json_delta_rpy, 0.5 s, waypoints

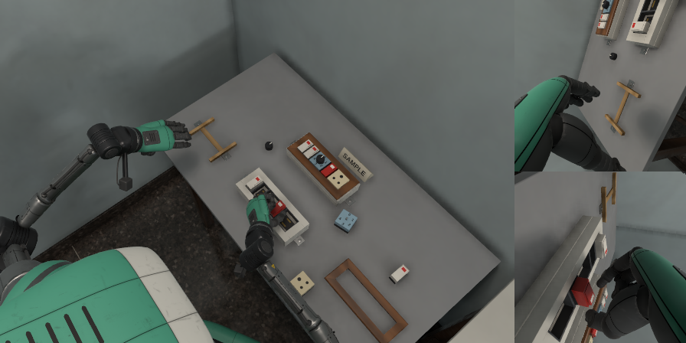R 503 -55 76, 68 -38 -62, 49 87 0, 19, tips 14 24 124, 15 73 126, 7 44 68, -10 42 58, -22 41 53. L 518 264 180, 34 25 -91, -59 81 0, 96, tips 15 12 123, 21 -106 124, 4 -106 125, -13 -107 122, -28 -104 102. Base. Camera 71 -231 1169, 42 21 -88, 38 -92 -5

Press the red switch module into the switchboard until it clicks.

{"right": {"position": {"x": -10.8, "y": -17.9, "z": 11.0}, "rotation": {"roll": -5.5, "pitch": 3.3, "yaw": -0.4}, "grip": 0.22, "thumb": {"thumb_x": 1.2, "thumb_y": -1.7, "thumb_z": 0.0}, "index": {"index_x": 0.0, "index_y": -1.8, "index_z": 0.0}, "middle": {"middle_x": 0.0, "middle_y": 0.4, "middle_z": 6.8}, "ring": {"ring_x": 0.1, "ring_y": -0.9, "ring_z": 5.2}, "little": {"little_x": 0.6, "little_y": -1.0, "little_z": 4.6}}, "left": {"position": {"x": -0.2, "y": 0.4, "z": 0.1}}, "base": {"forward": 0.0, "left": -0.2, "turn_left": 0.0}}
